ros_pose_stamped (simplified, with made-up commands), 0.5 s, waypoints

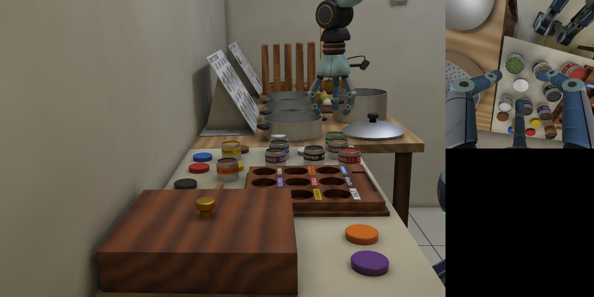R 290 -204 124, 0 0 -100, 16 99 0, 68, tips 0 -42 146, 36 21 147, -36 21 147. Base. Camera 299 1046 367, 23 -93 -27, -97 -23 -6
pose: {position: {x: 0.2899, y: -0.2035, z: 0.1239}, orientation: {x: 0.079, y: 0.997, z: 0.001, w: 0.002}}
gripper: {position: 0.0677}
thumb: {thumb_x: 0.0000, thumb_y: -0.0422, thumb_z: 0.1465}
index: {index_x: 0.0363, index_y: 0.0206, index_z: 0.1468}
middle: {middle_x: -0.0363, middle_y: 0.0206, middle_z: 0.1468}
base: {forward: 0.0000, left: 0.0000, turn_left: 0.000}

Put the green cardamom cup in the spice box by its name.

pose: {position: {x: 0.2823, y: -0.2186, z: 0.0775}, orientation: {x: 0.083, y: 0.997, z: 0.001, w: 0.002}}
gripper: {position: 0.0679}
thumb: {thumb_x: 0.0000, thumb_y: -0.0421, thumb_z: 0.1465}
index: {index_x: 0.0366, index_y: 0.0207, index_z: 0.1469}
middle: {middle_x: -0.0367, middle_y: 0.0207, middle_z: 0.1469}
base: {forward: -0.0002, left: -0.0001, turn_left: 0.000}
